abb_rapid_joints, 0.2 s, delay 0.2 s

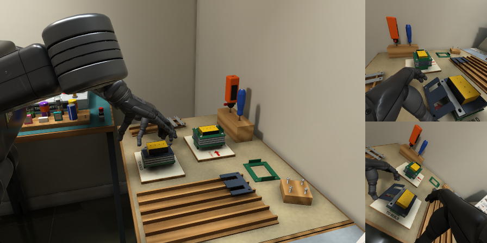R joints 119 29 -113 127 63 -75 104, 421 -65 149, 0 0 -100, 100 0 0, 96, tips 16 -24 117, 21 93 125, 4 98 125, -13 117 115, -28 114 95. L joints 58 53 -76 115 29 -36 95, 489 85 46, 9 -65 -76, -100 -4 -8, 96, tips 15 22 117, 21 -92 125, 4 -94 126, -13 -117 116, -28 -112 96. Torso joints 256. Base. Camera 321 -784 529, 26 87 -42, 96 -28 0
T_ROB_R: MoveAbsJ [118.8,28.9,-112.9,127.0,63.0,-74.6,104.0], vmax, fine, tool0;
T_ROB_R: g_MoveTo 96.0;
T_ROB_R: Set_thumb [15.8,-24.4,117.1];
T_ROB_R: Set_index [20.7,93.3,125.4];
T_ROB_R: Set_middle [3.6,98.2,124.9];
T_ROB_R: Set_ring [-12.6,117.2,115.2];
T_ROB_R: Set_little [-28.3,114.1,95.1];
T_ROB_L: MoveAbsJ [58.3,53.0,-76.5,115.5,28.7,-36.5,95.2], vmax, fine, tool0;
T_ROB_L: g_MoveTo 96.0;
T_ROB_L: Set_thumb [15.1,22.4,117.4];
T_ROB_L: Set_index [21.2,-92.1,125.2];
T_ROB_L: Set_middle [3.8,-93.7,125.6];
T_ROB_L: Set_ring [-12.6,-116.8,115.9];
T_ROB_L: Set_little [-27.8,-112.4,96.5];
Set_torso [256.0];
Set_base [0.0,0.0,0.0];

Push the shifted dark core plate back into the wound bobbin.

T_ROB_R: Set_index [21.2,93.3,124.8];
T_ROB_R: Set_middle [3.6,98.3,124.9];
T_ROB_R: Set_ring [-12.6,116.7,115.3];
T_ROB_R: Set_little [-28.0,113.9,94.9];
T_ROB_L: MoveAbsJ [56.5,49.2,-76.3,113.2,25.7,-37.8,96.0], vmax, fine, tool0;
T_ROB_L: Set_thumb [14.8,22.3,116.9];
T_ROB_L: Set_index [21.2,-92.2,125.1];
T_ROB_L: Set_middle [3.7,-93.9,125.8];
T_ROB_L: Set_ring [-12.6,-116.8,115.8];
T_ROB_L: Set_little [-28.0,-113.8,95.8];
Set_base [0.0,0.1,0.0];
